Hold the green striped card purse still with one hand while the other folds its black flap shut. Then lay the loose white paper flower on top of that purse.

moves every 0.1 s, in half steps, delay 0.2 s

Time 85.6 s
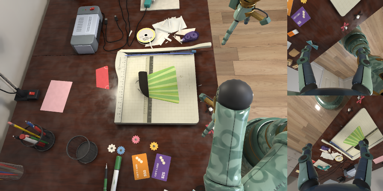C564 R553618352500600500426500432084t500451596i500549597e609586378 L536640293500600500573500568083t500550596i500451597e532626238

R504498499 L504498499
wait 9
R502506500e486532511 L502504500
R502520502e468578523 L502520502e498518500
R502536502e462606524 L500534502e498532500
R502542502e462608516 L502540500e498540500
R504536499e467592507 L504536499e498538500
R505524497e480558502 L504524499e498526500
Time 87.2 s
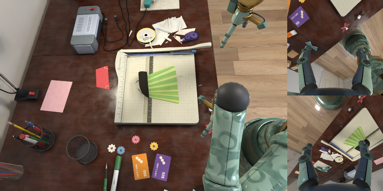C564 R552623352500600500426500432084t500450596i500549597e604600382 L535645293501600500573500568083t500550596i500451597e532631238

hold
L506500499
hold
L502500500
hold
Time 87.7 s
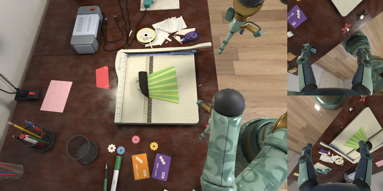C564 R553628352500600500426500432084t500450596i500549597e600613383 L536651293500600500573500568083t500550596i500451597e532637238

R500502500500498502500t500505500i500493500 L498500502500498502500t500495500i500507500
R492510500500488508500t500512500i500488500e503500504 L487502515501488504500t500488496i500512496
R482522500501478514500t500512500i500489500e505498505 L470506531501478506500t500488495i500512495
R467536501501474516500t500510499i500490499e503502504 L453510547504476507500t500489492i500512490
R457546499501474516500t500507500i500489500e494512499 L439512560504476507500t500489490i500511490
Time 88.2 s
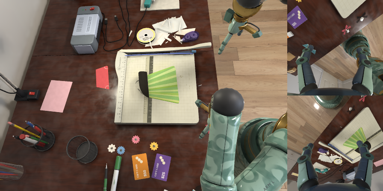C564 R552629351499600500428499431082t500453597i500545597e600613384 L535651294500600500572500569082t500547597i500454597e532636238

R453552498501474516500t500505500i500489500e485526497 L430514566504474507500t500490494i500508495
R451554498502474518500t500505500i500488500e481536496 L427516570504474507500t500492499i500510500
R449556499504476518500t500505500i500490500e480538494 L427514570504476507500t500502500i500503498
R451556498504476518500t500506500i500495500e478540492 L427514570506476509500t500499499
R453558498506476517500t500507500i500496500e481546490 L425516571506474509500
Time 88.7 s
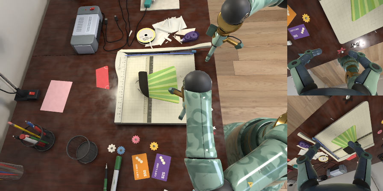C564 R539643351482598499450490414049t500468597i500527597e598618384 L516655311493600502551502586043t500527586i500473587e526623248

R453560500506476517500t500508500 L425516571506474507500t500497498
R455560499506476517500t500503500i500489498 L427518570508476507500
R457562499508476517500t500515496i500475490 L429522570508476507500
R459564498510476516500t500502500i500501500 L430528568506476507500
R461562498510476516500 L434536565508474507500
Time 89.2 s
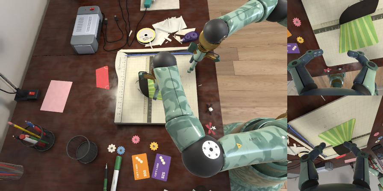C564 R524660351467594497473488405031t500477597i500519597e593629381 L494661331485599504529501596040t500526585i500475585e521614269

R467554499510476516500 L442538557508474509500
R475546499510478518500 L454534544508476509500
R483534497510478518500 L468524531508476507500
R489520498510480516500 L482514520507478505500
R498508500508488509500 L493506508505488503500
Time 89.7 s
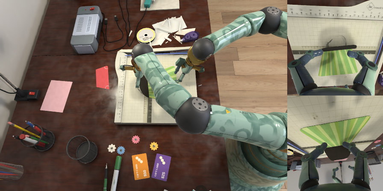C564 R513676351453588497497495400029t500480597i500519597e591640379 L476670347478597506505495600040t500526585i500475585e519618292

R502500500
hold
hold
hold
hold
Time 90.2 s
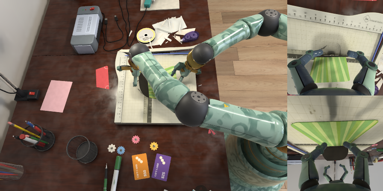C564 R511679351447585497507500400030t500480597i500520597e591642379 L473673350475597507495492600040t500526585i500475585e519620295

R504498501 L506496499
R506496501 L508494498
hold
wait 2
R502510500 L502512500
R500520498 L502526500500498502500
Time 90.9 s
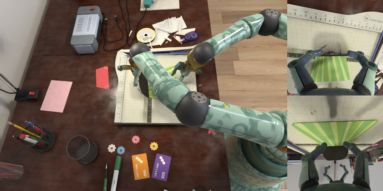C564 R511678351447585497507500400030t500480597i500520597e592642379 L473672350475597507495492600040t500526585i500475585e519619295

R500526498 L502532500
R500530498 L502530500
R502526500 L502522500
R502520500 L504516497
R504514499 L504508499
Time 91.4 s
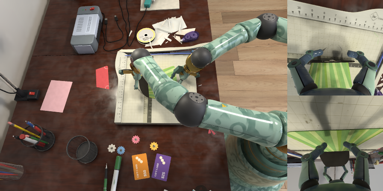C564 R511685350447585497507500400030t500480597i500520597e591645378 L473680350475596506495492600040t500526585i500475585e519622296

R504508499
R504508499498502500500 L504498499
hold
Ri500501501
Ri500502501
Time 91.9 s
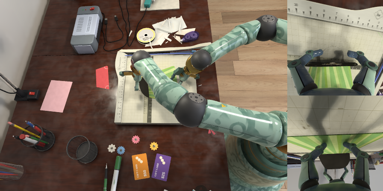C564 R510687350446584496506500400030t500479596i500519596e591647378 L473681350474596507495492600040t500526585i500475585e519624296

L506496501
R504508501500500498500 L525490501
L543486501500500498500
R504508499i500502501 L547486502499500494500e499492488
L546492503498500488500
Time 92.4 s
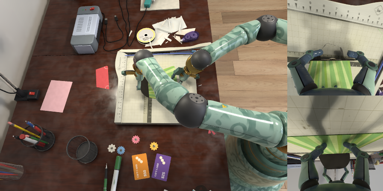C564 R510687350446584496506500400030t500479596i500520596e591647378 L476680350475597507495492600040t500526585i500475585e519622295

L543498501497500486500
L539500502497500486500
Ri500503501 L535504501495500487500
L533510501495500487500
L531514502498500488500
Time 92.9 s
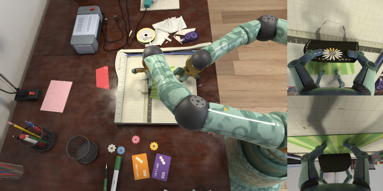C564 R510687350446584496506500400030t500479596i500520596e591647378 L488680351486599504494495600040t500526585i500475585e519621293

L529516500498500488500
Ri500503502 L525520501497500486500
L521524502495500487500e505506522
Rt500500501 L516522501
Ri500504502 L512518499
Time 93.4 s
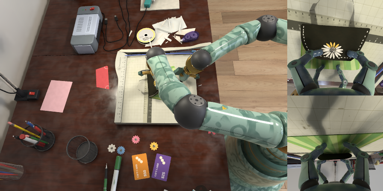C564 R510687350446584496506500400030t500479596i500520596e591647378 L495685351499600501494499600040t500526585i500475585e518623294

L508516498
L504512499
hold
Ri500505501 L502502500
hold
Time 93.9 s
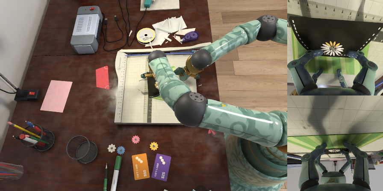C564 R511687350446584496506500400029t500479597i500519597e591647378 L497690351500600500493500600040t500526584i500475584e519624297

Li500500501
R504506499 L502498500
R508494498i500505501e501490504 L502484498
R516476501 L499466494502502502500
R528454508t500500499i500502500 L488454474504508509500
R541442520i500498499 L473456450505512515500
R555442538i500497499 L459474431506514517500
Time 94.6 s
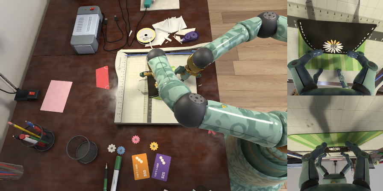C564 R512684351447585496506499400034t500479597i500524598e592645379 L496685350499600501495499600040t500526585i500475585e519622295

R562448552i500497499 L450492418506516517500e499492429
R558458551 L445498411506516517500
R550466543 L444500410504514518500
R537474529 L444502410504514518500
R524482519 L445500411504514518500
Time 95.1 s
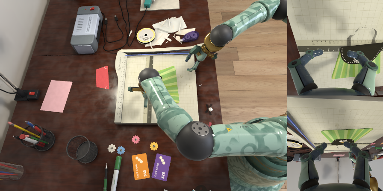C564 R527670362447585496506500400031t500480596i500521597e604638392 L482681329483598508510494599040t500526585i500475585e519618275

R515490511 L445500411504514518500
L445502411502514520500
L444506410502514520500
L447510413502514518500
R502500500 L453514424500512518500
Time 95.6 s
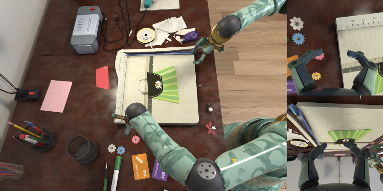C564 R531667366447585496506499400030t500480596i500521597e610636396 L466682305468594514524494597040t500526585i500475585e522625256

L462516436500512520500
L474512454500514520500
L484508471500512518500
L493502487501506512500
hold
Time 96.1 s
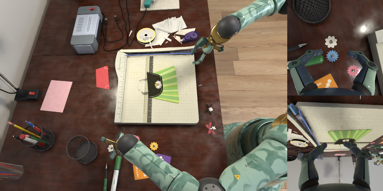C564 R531667366447585496506499400030t500480596i500521597e610636396 L454686287454587519537499593040t500526585i500475585e526632246

hold
hold
hold
L496508503
L491518504
L487522505
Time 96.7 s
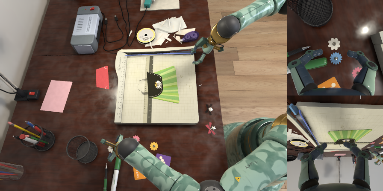C564 R531667366447585496506499400030t500480596i500521597e610636396 L453687286451585520539500592040t500526585i500475585e527633245

L487526507
L493524506
L498518502
L502512500
L504506499e494498511
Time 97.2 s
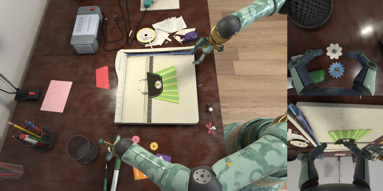C564 R531667366447585496506499400030t500480596i500521597e610636396 L449694288451585520539500592040t500526585i500475585e523632252

L504502499e496496509
Le495498507
hold
hold
Lt500495500i500505500
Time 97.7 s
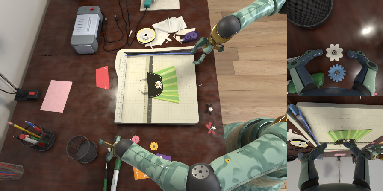C564 R531667366447585496506499400030t500480596i500521597e610636396 L449696288451585520539500592040t500526584i500475584e522631254

hold
hold
Li500505501
Li500504501
Lt500499501i500505501
Lt500503501i500505501
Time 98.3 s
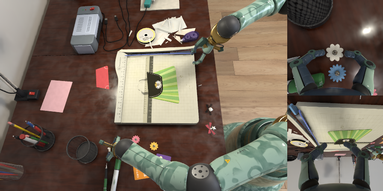C564 R531667366447585496506499400030t500480596i500521597e610636396 L449696288451585520539500592031t500521584i500479584e522631254

hold
Lt500504500i500505500
Li500505500
hold
Li500504501
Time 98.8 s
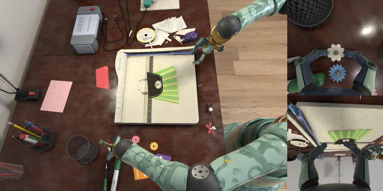C564 R531667366447585496506499400030t500480596i500521597e610636396 L449696288451585520539500592027t500522584i500484584e522631254

Li500504501
Li500504501
hold
Lt500494500i500503499
L504498501t500493499i500503498
L504492501t500492499i500504498
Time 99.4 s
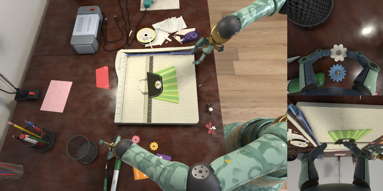C564 R531667366447585496506499400030t500480596i500521597e610636396 L449696288451585520539500592025t500524584i500489585e522631254

L504484499
L504472499t500495499
L506466499
L506464499
L504464499
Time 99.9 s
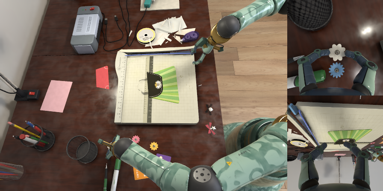C564 R531667366447585496506499400030t500480596i500521597e610636396 L449692288451585520539500592024t500522585i500486586e523631253

L504476499
hold
hold
hold
L512490508500504500500
L522484518500508500500
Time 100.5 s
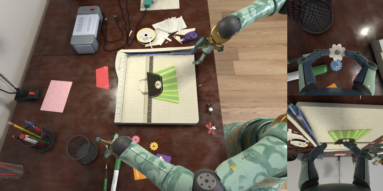C564 R531667366447585496506499400030t500480596i500521597e610636396 L449686288451585520539500592024t500522585i500487586e524630251

L533480530500510500500
L543480540500510500500
L556486552500510500500
L566492562500510500500
L569496567500510500500
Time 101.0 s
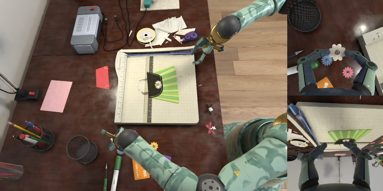C564 R531667366447585496506499400030t500480596i500521597e610636396 L455683294453585524545500589024t500522585i500487586e525630248

L569496567500510500500
L569498565502510500500
L569498565502510500500
L569498567500510500500
L569498567500510500500
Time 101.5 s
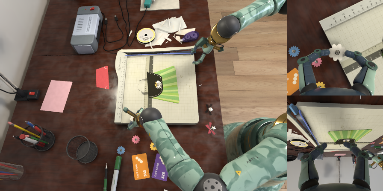C564 R531667366447585496506499400030t500480596i500521597e610636396 L473682313456585528553500585024t500522585i500487586e525627249

L569498565500510500500
L569498565500510500500
L569498567500510500500
L569498565500510500500
L564502560502510500500
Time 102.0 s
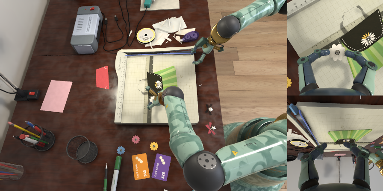C564 R531667366447585496506499400030t500480596i500521597e610636396 L492682332458585532561500579024t500521585i500487586e521619261

L556510552502508500500
L538522537500506500500e490520541
L521530520500506500500e488544519
L508524507e491534506
L504512499e495522505
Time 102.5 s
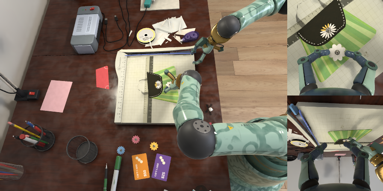C564 R531667366447585496506499400030t500480596i500521597e610636396 L507685347461585536567499574024t500521585i500487586e519618276

hold
L502500500
hold
L502498500
hold
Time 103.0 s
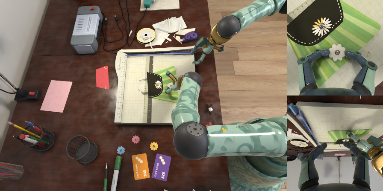C564 R531667366447585496506500400030t500480596i500521597e610636396 L508689348462585537568499573024t500521585i500487586e517623276

hold
Lt500498499i500503499
Lt500499500i500501500
Lt500502500i500498500
Lt500505500i500495500
Lt500507499i500489499
Lt500502499i500491499
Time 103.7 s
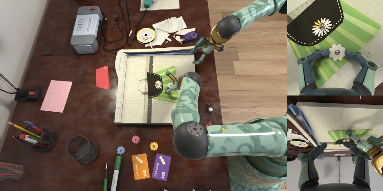C564 R531667366447585496506499400030t500480596i500521597e610636396 L507689348462585537568499573025t500522585i500486586e517623276

Lt500499500
Lt500497500
hold
hold
L502494500
L504484499
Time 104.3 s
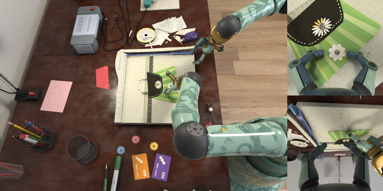C564 R531667366447585496506499400030t500480596i500521597e610636396 L507689348462585537568499573037t500524584i500476585e517623276

L505470497
L509458494
L519446484
L533438471
L540440465
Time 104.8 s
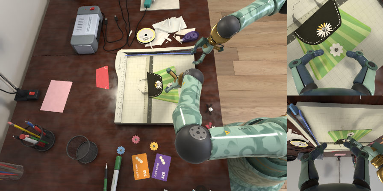C564 R531667366447585496506499400030t500480596i500521597e610636396 L509682347462585537568499573037t500524584i500476585e518621274

L538448467
L530458475
L523470481
L516482488
L507492494
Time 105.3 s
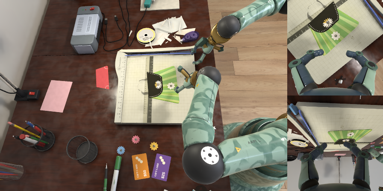C564 R531667366447585496506499400030t500480596i500521597e610636396 L517668339462585537568499573037t500524584i500476585e521617264

hold
L502498500
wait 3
L502498502
hold
L502498500
hold
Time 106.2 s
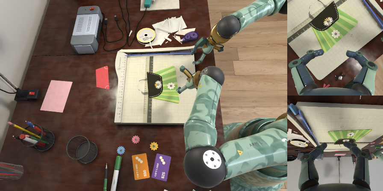C564 R531667366447585496506499400030t500480596i500521597e610636396 L518667338462585537568499573037t500524584i500476585e522616262

hold
hold
hold
hold
hold
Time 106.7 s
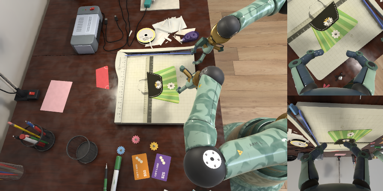C564 R531667366447585496506499400030t500480596i500521597e610636396 L518667338462585537568499573037t500524584i500476585e522616262

hold
hold
hold
hold
hold
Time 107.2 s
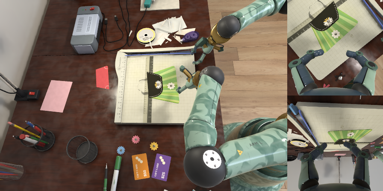C564 R531667366447585496506499400030t500480596i500521597e610636396 L518667338462585537568499573037t500524584i500476585e522616262

done
